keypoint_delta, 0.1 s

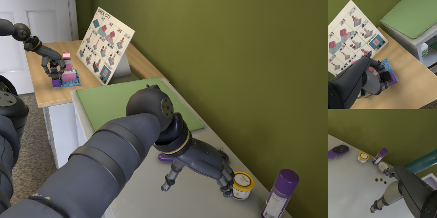R 101 441 390, 0 100 1, 99 0 15, 96, tips 15 -12 123, 21 106 124, 4 106 125, -13 107 122, -28 104 102. L -449 626 1160, 1 100 0, -91 0 -41, 25, tips 15 -27 124, 25 -67 125, 7 -67 125, -10 -43 56, -22 -42 51. Base. Camera 1492, 5 56 83, 100 -9 0

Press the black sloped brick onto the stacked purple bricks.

R500500500 L502501499513500507486500494t506461482i496521493m498519491r500501500l500500500 B500500500
